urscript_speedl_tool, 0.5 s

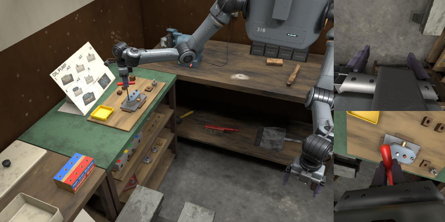R -269 860 1310, 0 100 0, -10 0 100, 18. L 444 882 617, 0 100 0, -85 0 52, 94. Base. Camera 1044, -3 63 78, 100 5 0

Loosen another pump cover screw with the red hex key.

speedl(in_tool([0.001, 0.000, 0.005, 0.00, 0.00, -0.04]), a=5) # right
rq_move(255) # right
speedl(in_tool([0.000, 0.000, 0.000, 0.00, 0.00, 0.00]), a=5) # left
rq_move(0) # left
set_base([0.000, 0.000, 0.000])
